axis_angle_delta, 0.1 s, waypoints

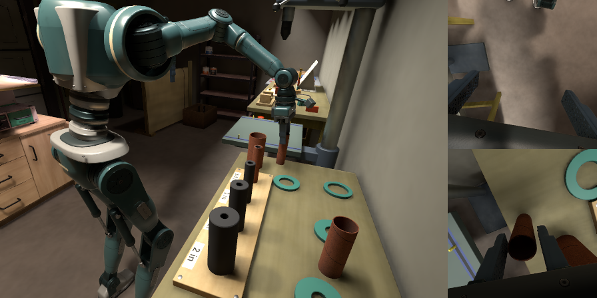R 391 -515 98, 2 -14 -99, -99 -14 0, 40. L 334 54 242, 0 0 -100, 0 100 0, 110. Base. Camera -367 -781 408, 74 52 -43, 59 -80 6

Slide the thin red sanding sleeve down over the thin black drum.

right position: 0.0 0.0 0.1; rotation: -0.43 0.71 -0.56 0.2; gripper: 3.1
left position: 0.0 0.0 0.0
base: 0.0 0.0 0.0
